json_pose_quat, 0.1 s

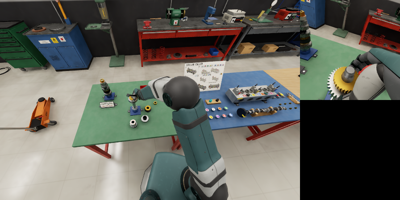R 473 487 193, -13 42 -90, 96 29 0, 67, tips 15 6 124, 20 88 125, 3 87 125. Base. Camera 12 196 841, 59 19 -79, 30 -95 0
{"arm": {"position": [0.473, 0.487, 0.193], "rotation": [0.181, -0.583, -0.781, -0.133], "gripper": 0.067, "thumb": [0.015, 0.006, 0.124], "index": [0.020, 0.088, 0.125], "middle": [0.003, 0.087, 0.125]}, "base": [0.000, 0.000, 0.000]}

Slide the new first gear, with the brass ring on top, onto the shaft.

{"arm": {"position": [0.473, 0.488, 0.144], "rotation": [0.181, -0.583, -0.781, -0.134], "gripper": 0.052, "thumb": [0.018, 0.041, 0.119], "index": [0.020, 0.064, 0.122], "middle": [0.004, 0.079, 0.124]}}
